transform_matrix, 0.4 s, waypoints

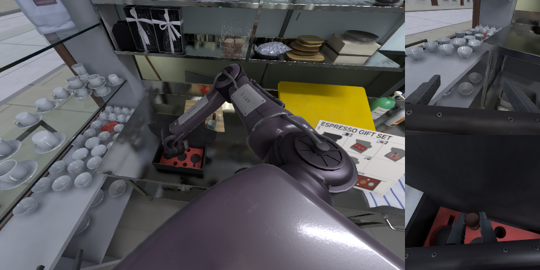R 527 -236 930, 56 -32 -77, -50 -87 0, 22. L 407 373 909, 90 -33 -29, -35 -94 -4, 110. Base. Head -42 52. Camera 110 -49 1577, 46 -41 -79, -67 -74 0
right matrix: 0.666 -0.497 0.555 0.527 -0.380 -0.867 -0.321 -0.236 0.641 0.002 -0.767 0.930; gripper: 0.022
left matrix: 0.257 -0.352 0.900 0.407 -0.136 -0.935 -0.327 0.373 0.957 -0.038 -0.288 0.909; gripper: 0.110
base: 0.000 0.000 0.000
head: -0.733 0.908

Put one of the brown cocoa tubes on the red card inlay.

right matrix: 0.666 -0.498 0.555 0.528 -0.380 -0.867 -0.321 -0.237 0.641 0.003 -0.767 0.927; gripper: 0.013
left matrix: 0.256 -0.352 0.900 0.407 -0.137 -0.935 -0.327 0.373 0.957 -0.039 -0.288 0.909
head: -0.731 0.908
